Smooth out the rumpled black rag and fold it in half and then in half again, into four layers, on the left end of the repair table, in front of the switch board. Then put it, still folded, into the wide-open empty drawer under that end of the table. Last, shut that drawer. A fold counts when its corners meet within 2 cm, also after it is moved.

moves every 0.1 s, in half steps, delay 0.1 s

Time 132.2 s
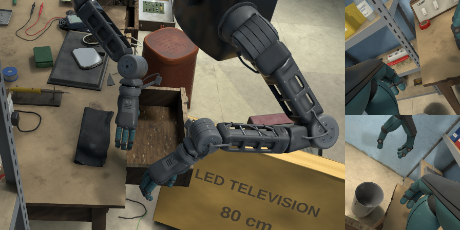C545 R502763483500600500494500400062t515508624i521585625m504585625r487586622e448683573 L525763437500600500591500542055t515488624i521418626m504418625r487418621e634724469

R432524481i500493500r500494500
R420530478500496500500t500504500i500495500m500496500r500495500
R412532475500496500500t500504500i500497500m500499500r500498500
R414530474498496500500
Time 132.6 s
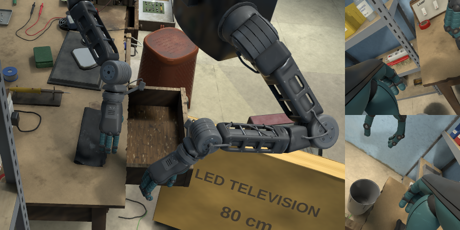C545 R488769479500600501496501400045t515516624i521576625m504575625r487577622e447682574 L525763437500600500591500542055t515488624i521418626m504418625r487418621e634724469

R426526477498496500500t500501500i500499500
R445518484t500506499i500497499m500498500r500499500
R469510490t500502500i500499500m500500501
Rt500508499i500495499m500498500
